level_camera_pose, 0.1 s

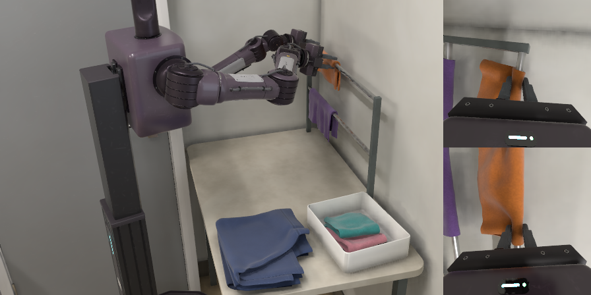R 369 660 1850, 87 30 40, 28 -95 13, 23. L 337 661 2047, 86 31 40, 28 -95 13, 22. Base. Camera 1081, -3 47 88, 100 7 0
R592665713587530540528405513023 L584665762586531540528405513022 B500500500

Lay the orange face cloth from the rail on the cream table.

R591665712586531540528405513021 L583665761586531540528405514020
